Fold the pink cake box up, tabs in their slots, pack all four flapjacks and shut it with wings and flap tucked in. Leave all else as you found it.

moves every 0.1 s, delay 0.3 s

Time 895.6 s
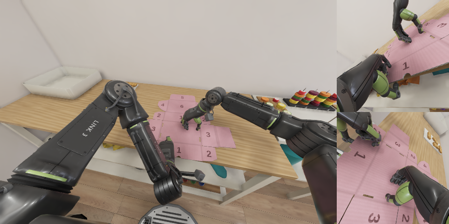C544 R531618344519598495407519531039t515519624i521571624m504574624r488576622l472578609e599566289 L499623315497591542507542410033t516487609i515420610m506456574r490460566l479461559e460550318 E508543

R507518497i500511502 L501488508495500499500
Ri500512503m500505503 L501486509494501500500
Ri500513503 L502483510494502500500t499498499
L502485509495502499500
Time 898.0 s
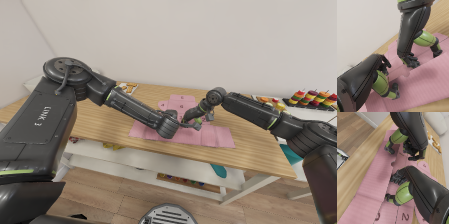C544 R531618345519598496407519532042t515519624i520574625m503577626r488576622l472578609e599566290 L505612346501596526493526404033t514486608i515420610m506456574r490460566l479461559e436536318 E508543

R503517501 L497482504500500500500t505500503e494483495
R504512502i501520500m501500501 L496465493498501500500t504499502e488473490
R505510504i501520500 L492464484497506500500e478473487
R505509507 L486474483497512500500
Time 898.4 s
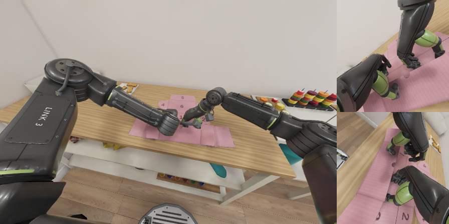C544 R531618345519598495407519531042t515519624i520575625m504576626r488576622l472578609e598566290 L505609347501597525493525403034t515487609i515420610m506456574r490460566l479461559e435533317 E508543

R504509511m499501501 L483485487498516500500t499500499
R503510513i498514500m499500500 L483492492498518500500t498501499
R504510513i498511500 L483496495498518500500
R505511511i497510500 L484498496498518501500
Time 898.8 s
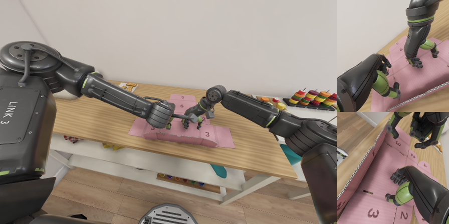C544 R532617347520598494407521530045t515519624i523581626m505576627r488576622l472578609e596566291 L500597340504598521478521405033t517486610i515420610m506456574r490460566l479461559e422525311 E508543

R504513507i497508501m500499499 L485499496499517501500e468501483
R504515502i496507501 L485499495499516500500e470500481
R504516499i496506501e499500500 L487498497499514500500e474502483
Ri496506500 L491499498499511500500e481505488
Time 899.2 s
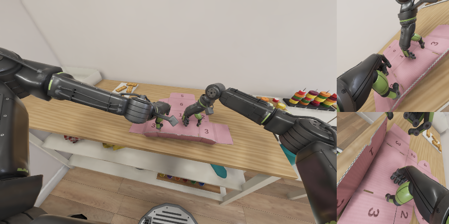C544 R532617351519598494407520530044t515519624i523580626m504575626r488576622l472578609e594566292 L492596337508598517451519415034t516487609i515420610m506456574r490460566l479461559e407526304 E508543

Ri497506500 L495500500499507500500e488504493
hold
Ri498506501
Ri498505501
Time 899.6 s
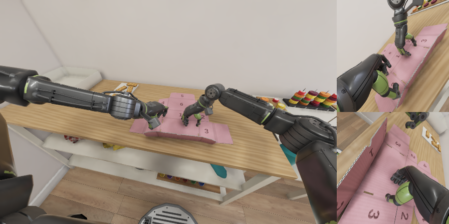C544 R532617351519598494407520530043t515519624i521578626m504575626r488576622l472578609e595565292 L489596336511598515440518422034t516487609i515420610m506456574r490460566l479461559e398527298 E508543

hold
Ri498504501
hold
Ri498503501 L502500502
hold
Ri498503501 L502501502
Ri498503501
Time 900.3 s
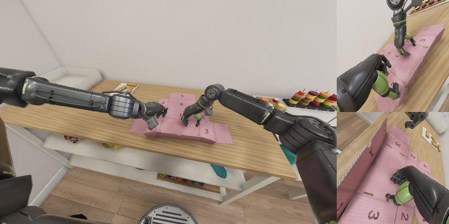C544 R532618351519598494407519530043t515519624i521577626m504575626r488576622l472578609e595565292 L489596336511598514440518422034t516487609i515420610m506456574r490460566l479461559e398527298 E508543

Ri498502501
hold
L502499501e495513501
Ri498502501 Le491525502
Ri498501500 Le490529502
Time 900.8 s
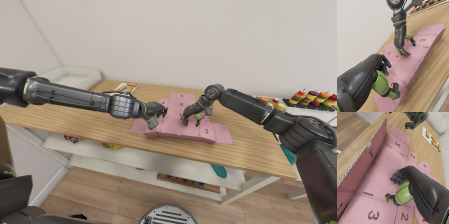C544 R532618351518598494407519530042t515519624i521577626m504575626r488576622l472578609e595565292 L489596336511598514440518422034t516487609i515420610m506456574r490460566l479461559e399527298 E508543

Le491529502
Le494529502
Le496529502
Ri498500501 Le497526501
